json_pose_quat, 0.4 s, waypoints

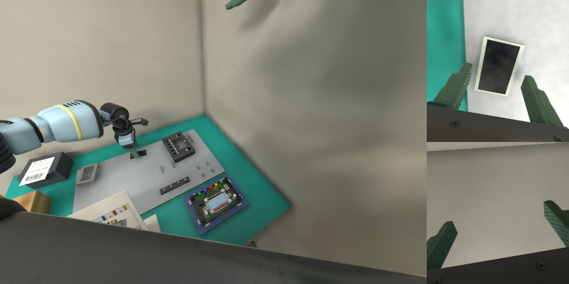R 632 53 1461, 76 56 -33, -17 -33 -93, 110. L 523 438 903, 0 0 -100, -87 -49 0, 63. Base. Camera 127 11 1418, 69 9 -71, 14 -99 0
{"right": {"position": [0.632, 0.053, 1.461], "rotation": [0.493, -0.756, 0.307, -0.302], "gripper": 0.110}, "left": {"position": [0.523, 0.438, 0.903], "rotation": [0.001, -0.863, 0.506, 0.001], "gripper": 0.063}, "base": [0.000, 0.000, 0.000]}

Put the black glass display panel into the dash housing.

{"right": {"position": [0.632, 0.054, 1.461], "rotation": [0.492, -0.757, 0.307, -0.301]}, "left": {"position": [0.523, 0.439, 0.882], "rotation": [0.002, -0.863, 0.506, 0.000]}}
